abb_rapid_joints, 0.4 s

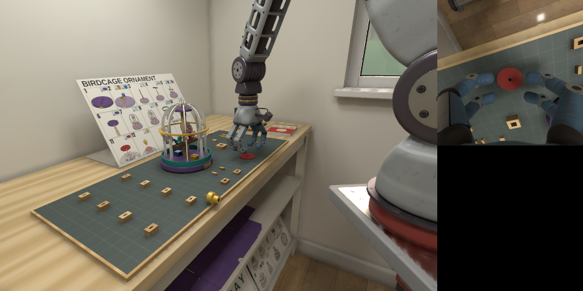R joints 62 32 119 0 29 -101, 513 -421 833, 0 1 -100, 78 62 0, 46, tips 19 -32 131, 18 31 130, -18 31 131, -18 -31 130. Torso joints 378. Base. Camera 641 311 1105, -4 -94 -33, -100 5 -2
MoveAbsJ [62.5,32.4,118.8,-0.1,29.2,-100.8], vmax, fine, tool0;
g_MoveTo 46.4;
Set_thumb [18.6,-31.5,130.8];
Set_index [18.4,30.9,130.5];
Set_middle [-18.4,30.8,130.8];
Set_ring [-18.4,-31.4,130.4];
Set_torso [378.0];
Set_base [0.0,0.0,0.0];

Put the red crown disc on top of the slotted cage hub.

MoveAbsJ [62.5,35.5,119.0,-0.1,25.8,-100.8], vmax, fine, tool0;
g_MoveTo 46.7;
Set_thumb [18.7,-31.7,130.5];
Set_index [18.4,31.6,130.6];
Set_middle [-18.4,31.6,130.8];
Set_ring [-18.4,-31.7,130.1];
Set_base [0.0,-0.1,0.0];
